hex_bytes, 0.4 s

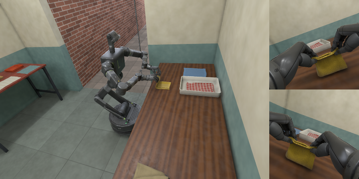R 133 880 1372, 63 74 22, 77 -59 -25, 0, tips 15 37 125, 23 52 126, 2 53 126, -13 47 121, -28 49 109. L 161 879 1460, 38 75 -54, -77 58 25, 0, tips 11 -39 125, 22 -51 126, 1 -52 127, -12 -43 120, -28 -49 109. Base. Camera 986, -8 58 81, 99 13 0

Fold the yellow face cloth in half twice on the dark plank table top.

7A98CB8A19797E989FFFF8008008008008008008008008008008008008008008007BF73A8B66807F4777FFF800800800800800800800800800800800800800800800800800800
